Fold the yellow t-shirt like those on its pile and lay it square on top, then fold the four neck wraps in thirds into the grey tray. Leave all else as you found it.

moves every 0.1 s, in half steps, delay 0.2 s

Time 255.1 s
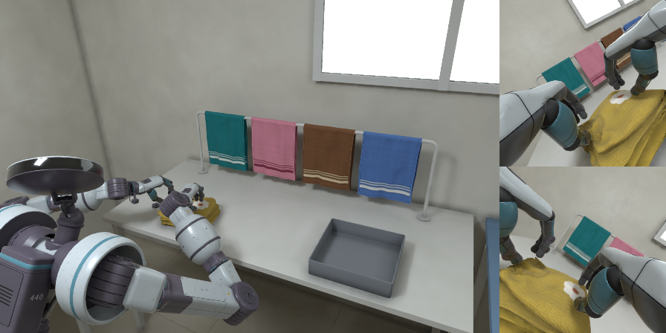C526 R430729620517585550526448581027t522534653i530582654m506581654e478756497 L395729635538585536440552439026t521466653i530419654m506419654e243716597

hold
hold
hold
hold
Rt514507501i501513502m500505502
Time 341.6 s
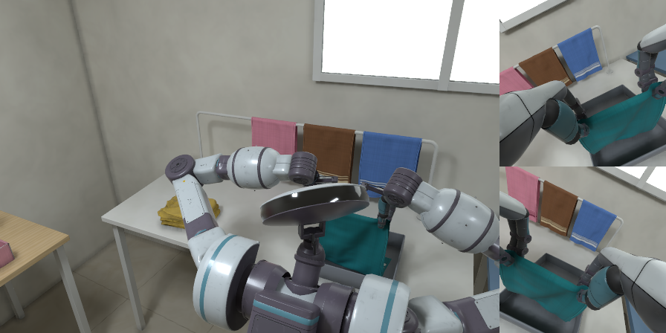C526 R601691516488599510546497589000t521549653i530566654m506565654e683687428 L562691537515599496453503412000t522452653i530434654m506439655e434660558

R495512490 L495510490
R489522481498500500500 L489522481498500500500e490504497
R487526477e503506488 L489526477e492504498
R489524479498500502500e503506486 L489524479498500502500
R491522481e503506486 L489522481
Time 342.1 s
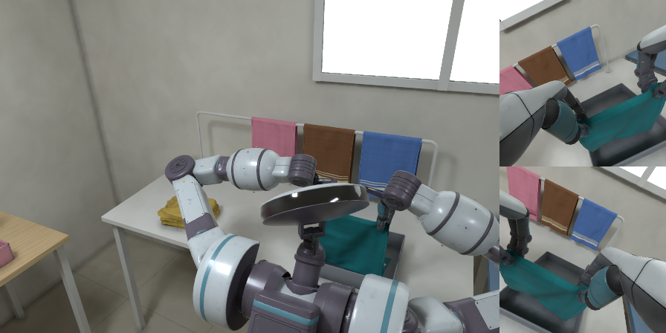C526 R600694514488599509546497589000t521549653i530566654m506565654e683688428 L561693535515599495453503412000t522452653i530434654m506439655e434661558

R491522483498500502500 L491522483498500502500
R491518485 L493518486
R493516488 L493516486
R495512488498500500500 L493514488
R495510490 L494512492498500502500
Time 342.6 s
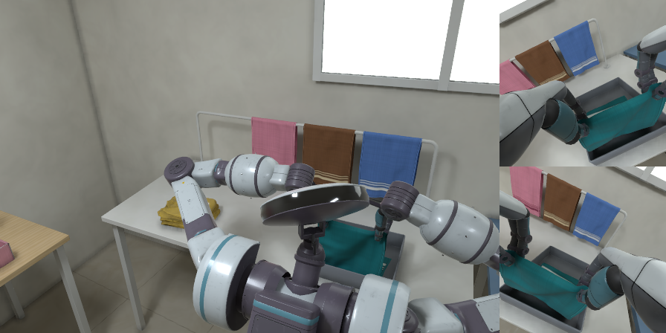C526 R597699509487599508546499589000t521549653i530566654m506565654e684690425 L558699530514599494453501412000t522452653i530434654m506439655e433662558

R496508494 L496508494
R498508496498500502500 L498506494
R498504498 L498504496
hold
hold
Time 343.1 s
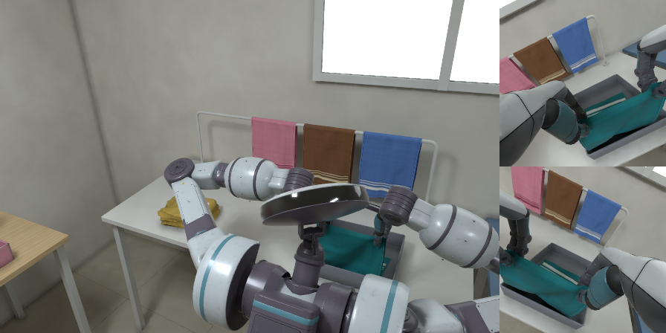C526 R596702507487599507546500589000t521549653i530566654m506565654e684691424 L557702528514599493453500412000t522452653i530434654m506439655e433663558

hold
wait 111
R502502502 L502502502
R504506504 L504506504498500500500
R506510508 L508510508
R507514510498500502500 L507512512498500500500
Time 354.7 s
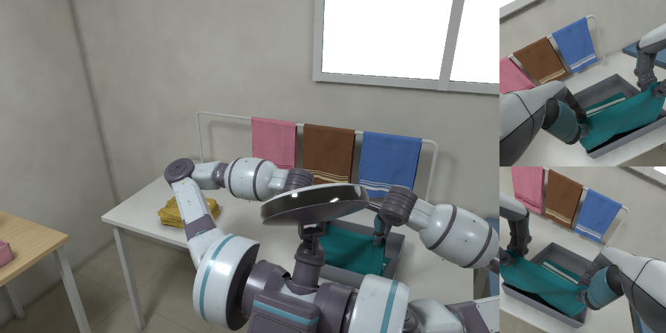C526 R596702507486599507546501589000t521549653i530566654m506565654e684691424 L556702527513599493453500412000t522452653i530434654m506439655e433664558

R511516515496500502500 L509516515498500502500
R511518517496500502500 L511518519496500502500
R511520519496500502500 L513520521496500502500e502508502
R513522523496502502500 L511522523496500502500
R513522525496500502500 L513522525496500502500
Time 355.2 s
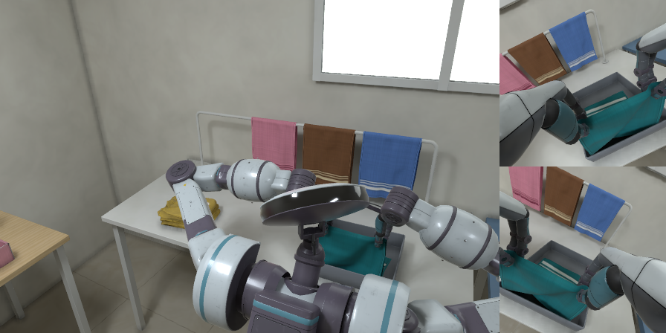C526 R598706510485599504546503589000t521549653i530566654m506565654e684694423 L559706531512599490453497412000t522452653i530434654m506439655e434667559

R513524525496500504500 L513524525494500502500
R515524525496500504500 L513524525494500504500
R515522525496500502500 L513524525
R513522525496500502500 L515522525496498502500
R513524525496500502500e498506504 L513522525496498502500
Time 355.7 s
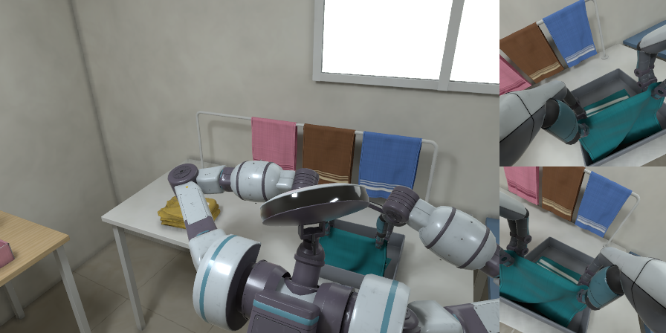C526 R602712516482598500546509588000t521549653i530566654m506565654e683698424 L562712537510598485453491412000t522452653i530434654m506439655e435670560

R515524525496500502500 L513522525496500502500
R515522525496502504500 L513522523496500502500
R513524523496500504500 L513522525496500502500e506506502
R513524523496500502500 L513524525496500502500
R513522523496500502500 L513524525494500502500
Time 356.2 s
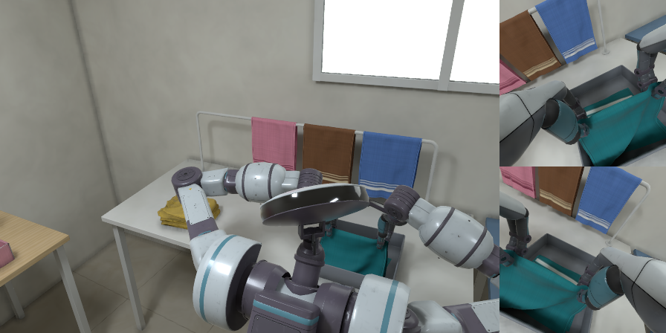C526 R605719523480598495546514588000t521549653i530566654m506565654e682701426 L565718543507598481454486412000t522452653i530434654m506439655e437674561

R513524525496500504500 L513524523494500502500
R513526525496500504500 L513526523496500504500
R513524523496500502500 L513526523496500504500
R513524523496500502500 L513524523496500502500
R513526523494500504500 L511524523496500502500
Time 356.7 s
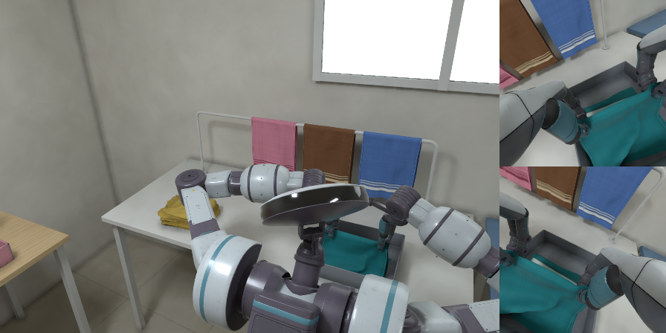C526 R608725528477597491545519587000t521549653i530566654m506565654e681704428 L569724549505597476454481413000t522452653i530434654m506439655e440677562

R511526523 L511526523494500502500
R513526523496500502500 L511526523494500502500e508508502
R513526521496500502500 L513526525496500502500e512504503
R513524521496502504500 L513524523496500502500
R513524523496502504500 L511526521496500504500
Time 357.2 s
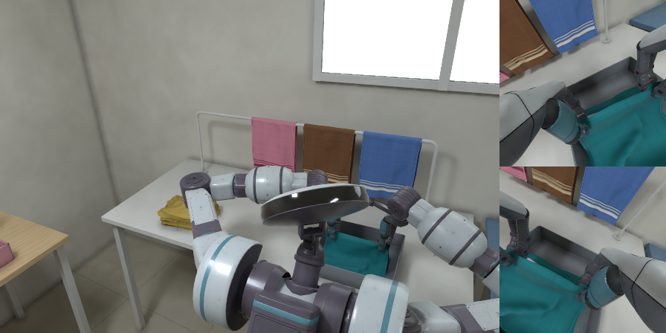C526 R612732535475596485545525586000t521549653i530566654m506565654e679707431 L572732556502596470455475415000t522452653i530434654m506439655e443680563

R511526523494500502500 L511528523496498504500
R511528523494500502500e495504514 L513526523496500502500
R511528523496500502500 L511526523494500502500
R513524521496500502500 L511526521494500502500
R513524519496500502500 L511526521496500502500
